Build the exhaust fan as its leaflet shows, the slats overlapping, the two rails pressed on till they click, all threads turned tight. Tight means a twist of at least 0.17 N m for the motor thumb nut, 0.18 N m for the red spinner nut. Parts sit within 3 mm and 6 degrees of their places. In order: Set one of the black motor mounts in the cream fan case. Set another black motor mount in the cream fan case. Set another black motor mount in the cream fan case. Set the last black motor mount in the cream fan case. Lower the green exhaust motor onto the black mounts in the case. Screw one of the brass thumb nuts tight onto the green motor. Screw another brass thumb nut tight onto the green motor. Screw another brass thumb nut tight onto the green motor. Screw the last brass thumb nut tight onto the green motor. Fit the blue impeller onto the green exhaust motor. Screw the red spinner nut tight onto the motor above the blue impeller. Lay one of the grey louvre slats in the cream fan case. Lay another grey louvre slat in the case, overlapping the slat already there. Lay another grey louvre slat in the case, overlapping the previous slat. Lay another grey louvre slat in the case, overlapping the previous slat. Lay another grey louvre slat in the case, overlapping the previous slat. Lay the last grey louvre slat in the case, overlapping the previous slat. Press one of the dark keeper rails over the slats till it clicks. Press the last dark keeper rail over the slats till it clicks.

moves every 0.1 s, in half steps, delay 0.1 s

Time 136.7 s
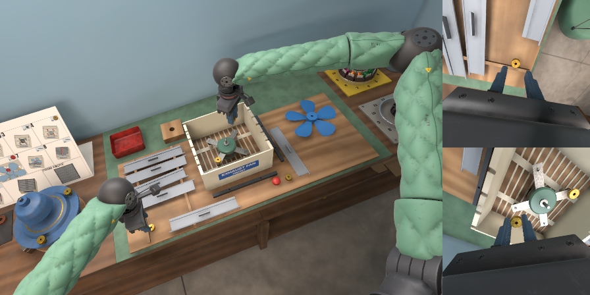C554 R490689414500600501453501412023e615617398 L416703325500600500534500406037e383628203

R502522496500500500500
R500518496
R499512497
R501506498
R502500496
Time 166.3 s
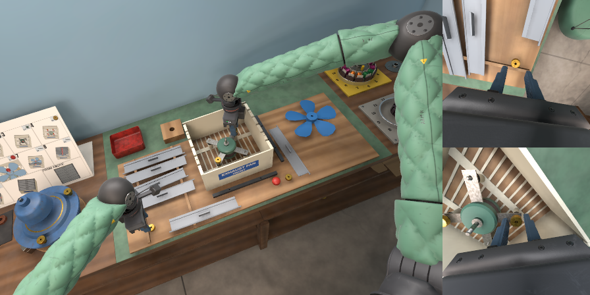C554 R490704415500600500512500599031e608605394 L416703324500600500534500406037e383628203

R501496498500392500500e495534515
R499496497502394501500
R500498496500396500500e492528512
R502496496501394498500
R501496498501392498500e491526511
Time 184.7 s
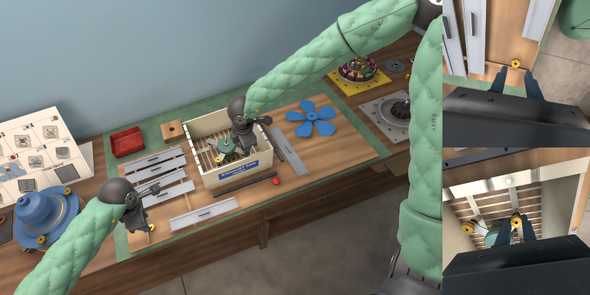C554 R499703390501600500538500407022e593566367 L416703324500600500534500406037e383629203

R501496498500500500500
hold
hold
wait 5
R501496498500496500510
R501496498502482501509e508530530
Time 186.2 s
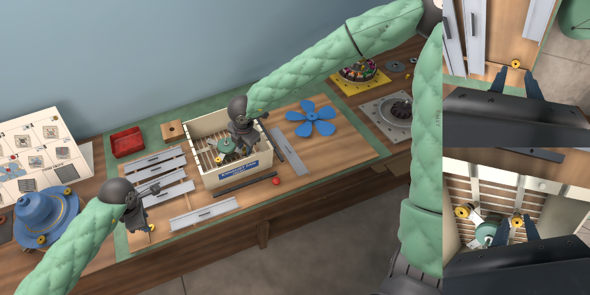C554 R499703390500600501576500435031e603576375 L416703325500600500534500406037e383629203

R501496498500390500500
R501496498501388498500
R499496497501388498500e510554535
R500498496498390499500
R501498498498388499500
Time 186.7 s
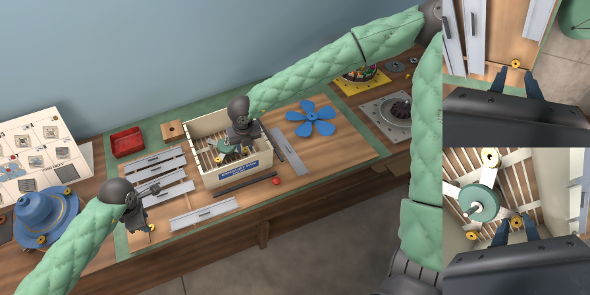C554 R499703390500600501595499533031e612590385 L416703324500600500534500406037e383629203

R501498498500390500500
R499496497500392500500e503542523
R502496496500396500500e497530516
R501496498500396500500
R500496496501390498500
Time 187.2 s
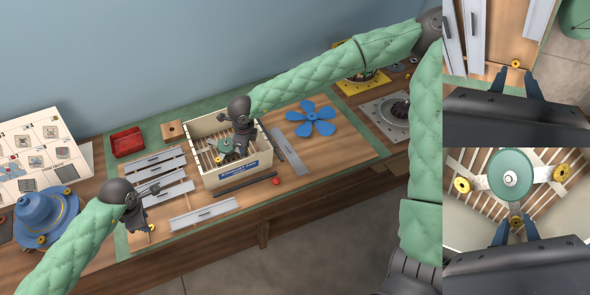C554 R499703390500600501523499597031e617600390 L416703325500600500534500406037e383629203

R502498496501390498500
R501496498500390500500
R501498498498390499500e497534516
R499496497498390499500
R501496498500390500500
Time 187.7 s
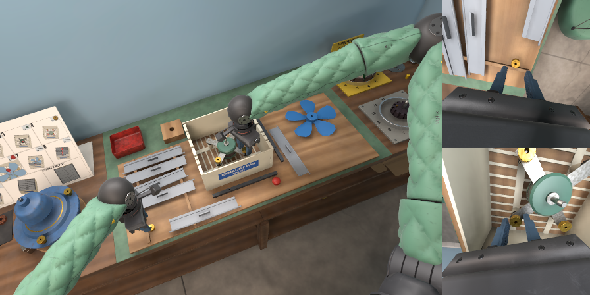C554 R499703390500600501427500569031e619607393 L416703325500600500534500406037e383629203

R501496498500388500500e494524513
R500496496501388498500
R502498496501388498500e490526513
R499498497500390500500
R501498498498388499500
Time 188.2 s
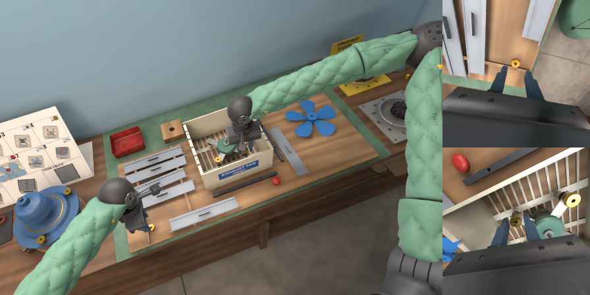C554 R499703390500600501404501473031e621613395 L416703324500600500534500406037e383629203

R501496498501386498500e489520510
R501496498500394500500
R502498496500428500500
R499496497500470500500
hold
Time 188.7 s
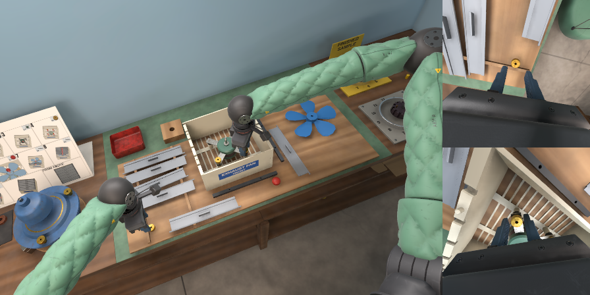C554 R499704390500600501465501406031e622618396 L416703325500600500534500406037e383629203

hold
R502496496500516500469
R502496496500536500500
R501496498500568500500e484494501
R501496498502596501500
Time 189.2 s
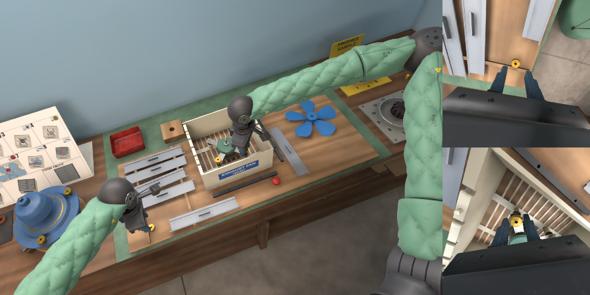C554 R499703390500600500456500410023e622617396 L416703325500600500534500406037e383629203

R501496498502610501500e483486499
R501496498500612500500
R501496498500614500500
R499496497502610501500e480480495
R499496497502610501500
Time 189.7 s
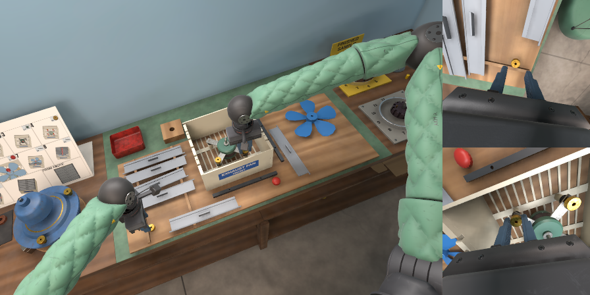C554 R499703390500600500401500487022e620612395 L416703325500600500534500406037e383628203

R499496497502612501500
R499496497501612503500e480478495
R499496497501612503500
R499496497502610501500e478478494
R499496497502610501500
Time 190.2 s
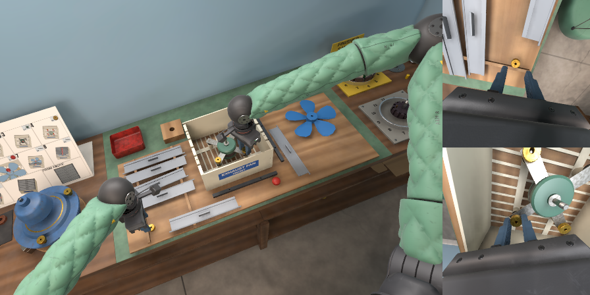C554 R499703390500600500439500579022e619606392 L416703325500600500534500406037e383628203

R498496499502610501500
R498496499502612501500e473466487
R498496499504612502500
R498496499504612502500e471468487
R498496499502612501500
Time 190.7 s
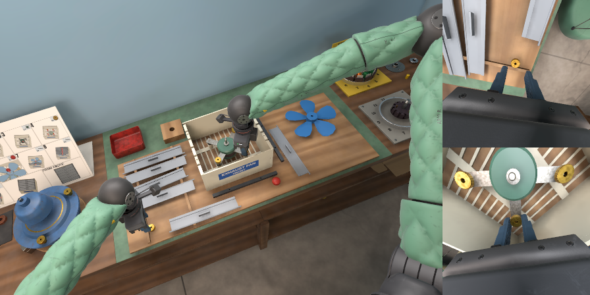C554 R499703390500600500536500593022e615597388 L416703324500600500534500406037e383629203

R498496499502610501500
R498496499502610501500
R497496501502612501500e457456478
R499496502503612499500
R499496502503612499500e449454472
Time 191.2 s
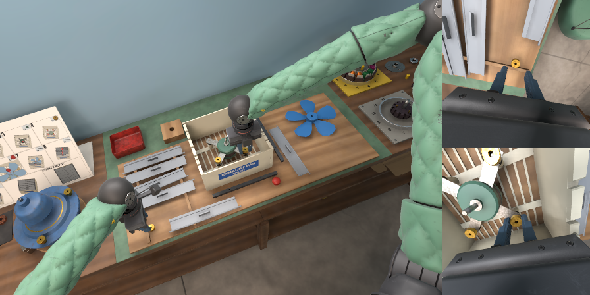C554 R499704389500600500599500515022e610586382 L416703324500600500534500406037e383629203

R500496500503612499500
R500496500502610501500
R500496500502610501500
R500496500503604499500e433452458
R500496500503564499500
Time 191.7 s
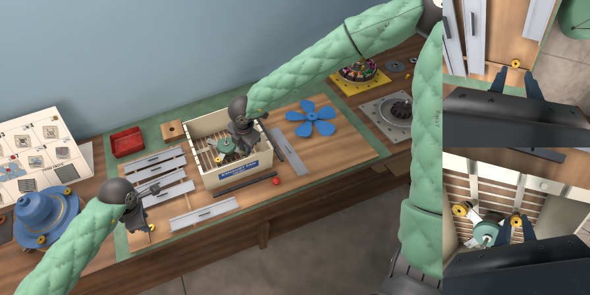C554 R499704389500600500563500422022e599571372 L416703325500600500534500406037e383629203

R500496500503522499500
hold
R502496501502500501500
R501496498500500500500
hold
hold
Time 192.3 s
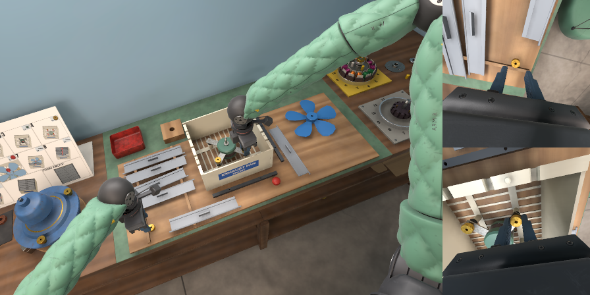C554 R499704389500600500537500407022e594567368 L416703324500600500534500406037e383629203

hold
R501496498500500500500
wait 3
R501496498500496500510
R501496498502482501508e506530529
R501496498502464501500e527552547
R503498499500434500500
R502498501498406499500e529566553
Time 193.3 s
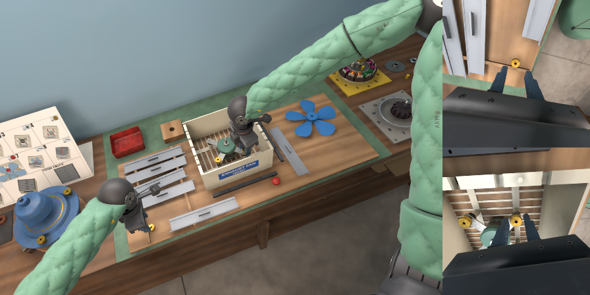C554 R499703390500600501555501417030e599571372 L416703324500600500534500406037e383629203

R499498497501392498500
R499498497501390498500e520564547
R500496496500388500500
R501496498500388500500
R502496496500388500500
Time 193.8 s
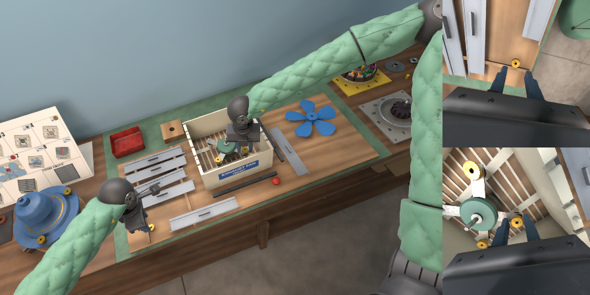C554 R499703390500600501600500502030e610586383 L416703325500600500534500406037e383629203

R500498496500388500500e508552530
R501498498500388500500
R501498498501388498500
R499496497501392498500e498538523
R500496496500398500500e493524515
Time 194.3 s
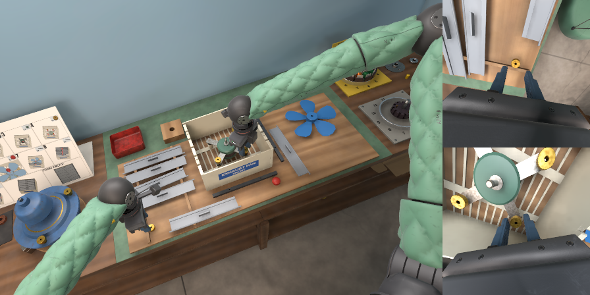C554 R499704390500600501548499587030e615598389 L416703325500600500534500406037e383629203

R502498496498396499500
R501496498498392499500
R501496498500390500500
R501496498500390500500e497532516
R501498498501390498500
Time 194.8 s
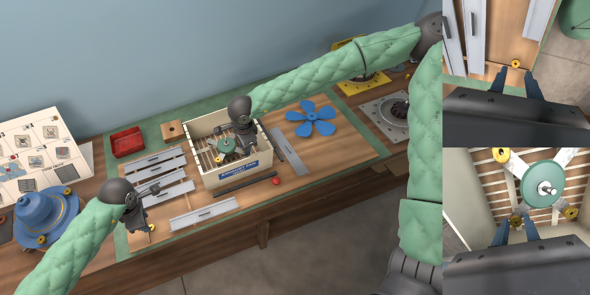C554 R499703390500600501452499588030e618604391 L416703325500600500534500406037e383629203

R499498497500390500500
R500496496500388500500e493530515
R502496496500390500500
R501496498501390498500
R501498498501388498500e491524511
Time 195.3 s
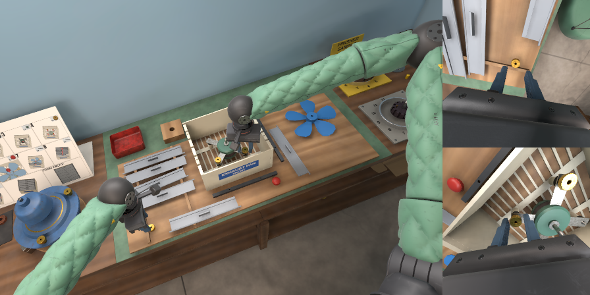C554 R499704390500600501400500503030e620611394 L416703325500600500534500406037e383629203

R499496497500390500500
R501498498498388499500
R501496498501388498500e489520510
R500496496501392498500
R500496496500426500500
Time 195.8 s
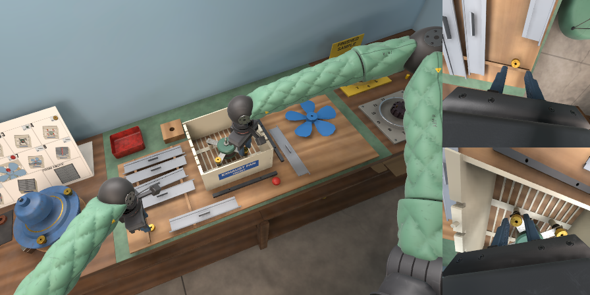C554 R499704390500600501447501415030e622617396 L416703325500600500534500406037e383629203

R501496498500472500500
hold
R501496498500500500500
hold
R499496497500502500469
R500496496500512500500
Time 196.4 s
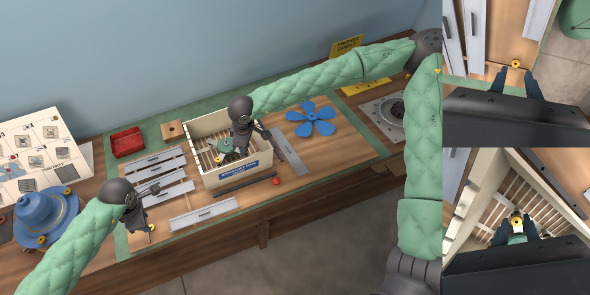C554 R499704390500600501467501406030e622618396 L416703325500600500534500406037e383629203

R502496496500530500500
R501496498500560500500e486496502
R501496498500590500500
R501496498502608501500e483486499
R501496498502610501500
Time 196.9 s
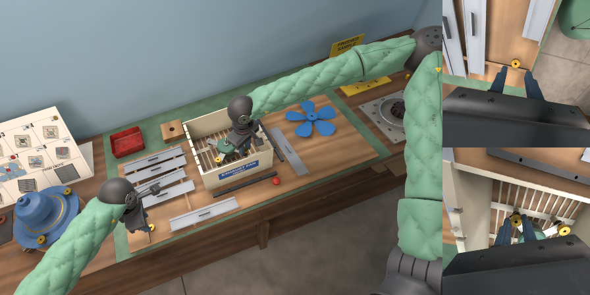C554 R499704390500600500424500435023e621616396 L416703325500600500534500406037e383629203

R502496496500612500500
R500496496500610500500e479482497
R500496496502612501500
R499496497502612501500
R499496497502612501500e480478495
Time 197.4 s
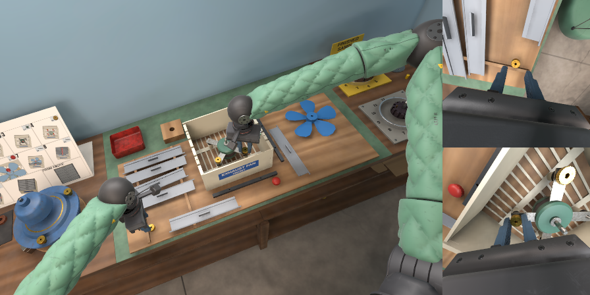C554 R499704390500600501406500534023e620611394 L416703325500600500534500406037e383629203

R499496497501612503500
R499496497501610503500
R497496497501612503500e475476493
R496496498502610501500
R496496498502612501500
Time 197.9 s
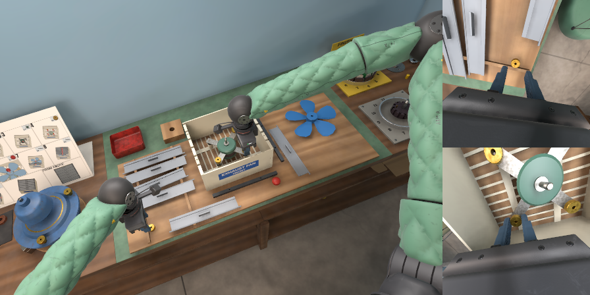C554 R499704390501600500481500598023e618604391 L416703325500600500534500406037e383629203

R496496498502612501500e472470489
R498496499504614502500
R498496499504612502500
R497496501502612501500e465462484
R497496501502610501500
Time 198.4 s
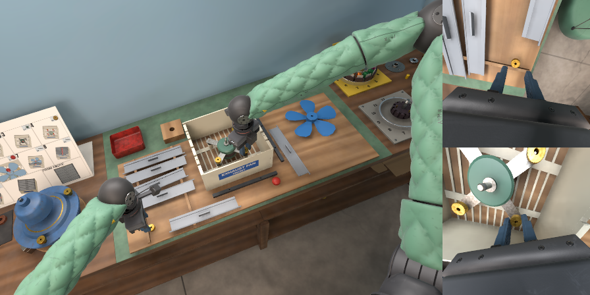C554 R499704389500600500576500565023e614594387 L416703324500600500534500406037e383629203

R497496501502610501500
R497496501503610499500e456456475
R497496501503612499500
R499496502503610499500
R499496502503612499500e443448465
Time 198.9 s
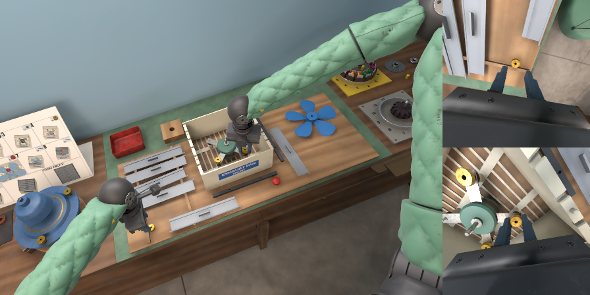C554 R499704389500600499595500468023e607582380 L416703325500600500534500406037e383629203

R500496500503610499500
R500496500503608499500
R500496500503574499500
R500496500503530499500
R502496501502506501500
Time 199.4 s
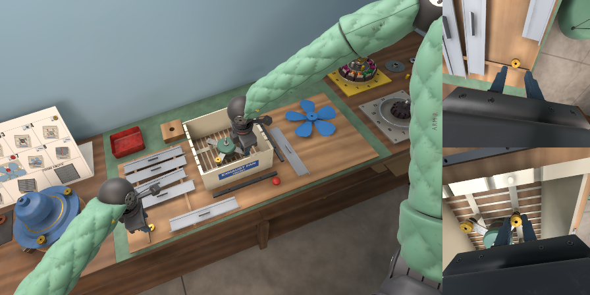C554 R499704389500600500539500408023e595568369 L416703324500600500534500406037e383629203

hold
R501496498500500500500
hold
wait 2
R501496498500496500510
R501496498502482501508e507530528
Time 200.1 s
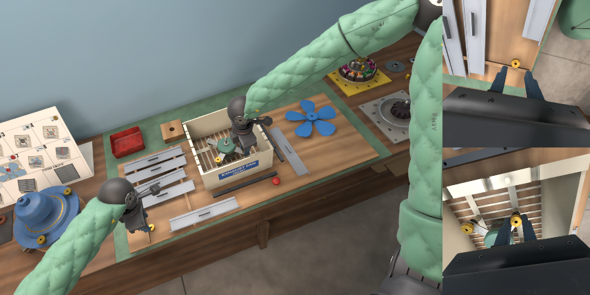C554 R499704389500600500537500407023e595567368 L416703325500600500534500406037e383629203

R501496498502464501500e527552547
R503498499500434500500
R503498499500406500500e527566552
R499498497501392498500
R499496497501390498500
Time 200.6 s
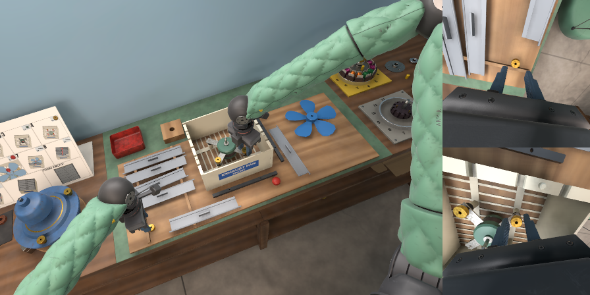C554 R499704390500600500576500435031e604578377 L416703325500600500534500406037e383629203

R500496496500386500500e518562541
R502496496500390500500
R501498498500390500500
R499498497500388500500e507552532
R499498497500390500500
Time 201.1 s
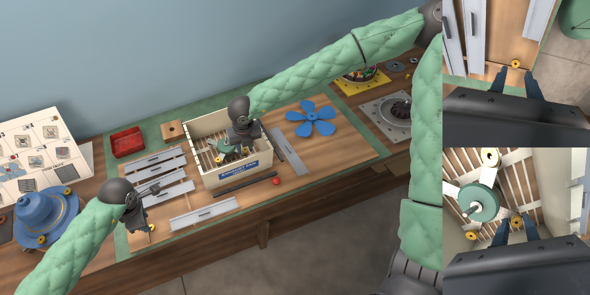C554 R499704390500600501594500533031e613591385 L416703325500600500534500406037e383629203

R501498498501390498500
R502496496501394498500e499540522
R500496496500394500500e496526514
R501498498498394499500
R501496498500392500500
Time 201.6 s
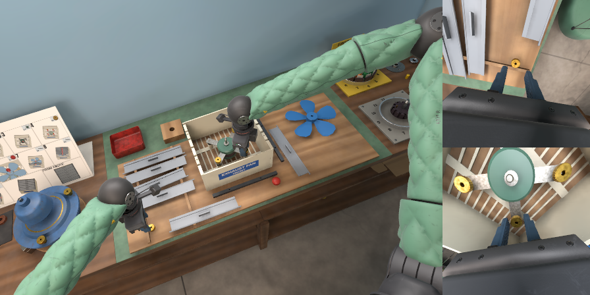C554 R499704390500600501522499598031e617601390 L416703325500600500534500406037e383629203

R501496498500388500500
R501496498500390500500e494532517
R502498496501388498500
R500498496501388498500e493530515
R499496497500390500500
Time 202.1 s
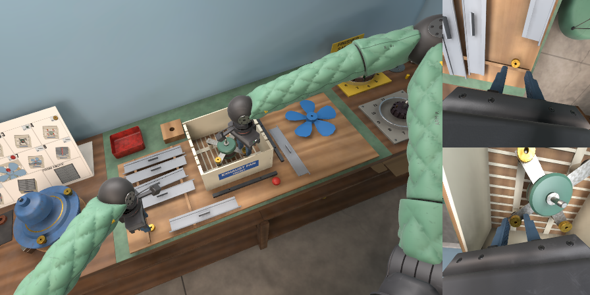C554 R499704390500600501428499569031e619608393 L416703325500600500534500406037e383629203

R501496498498388499500
R501496498499388497500e490522513
R502498496501386498500
R501498498500388500500
R499496497500390500500e489522510
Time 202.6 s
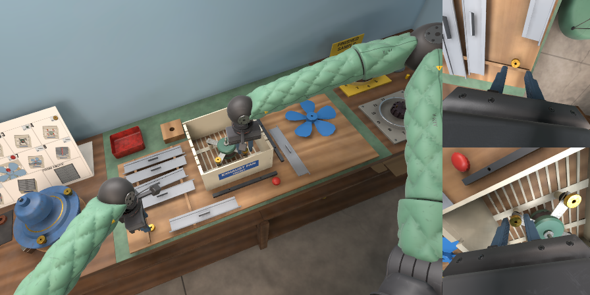C554 R499704390500600501404501472031e621614395 L416703325500600500534500406037e383629203

R499496497500390500500
R501496498500392500500
R502496496501426498500e488514508
R500496496501470498500
hold
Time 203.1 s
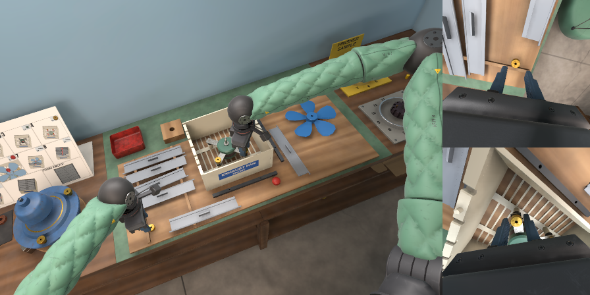C554 R499704390500600501465501406031e622619397 L416703325500600500534500406037e383629203

hold
R501496498500516500469
R501496498500536500500
R501498498499568502500
R501498498501596503500e486488498
